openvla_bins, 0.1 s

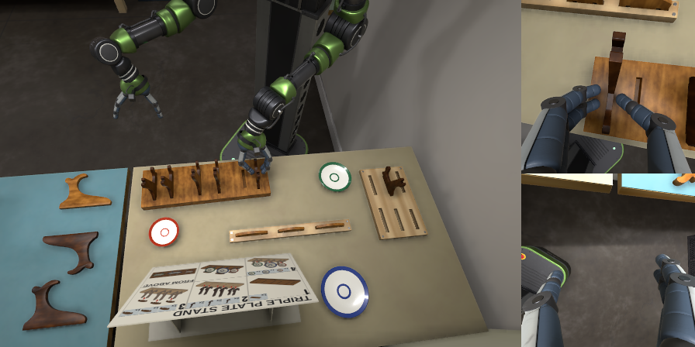R -442 -216 1014, -21 68 71, -95 3 -32, 126, tips 0 -75 146, 12 74 147, -12 74 147. L -11 -14 953, 15 80 59, -98 20 -3, 21, tips 0 20 146, 12 -19 146, -12 -19 147. Base. Camera 1759, 4 -46 -89

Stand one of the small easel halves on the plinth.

128 128 128 128 128 128 255 128 128 128 128 128 128 128 128 128 129 129 122 128 128 128 43 128 128 128 128 128 128 128 128 128 128 128 128
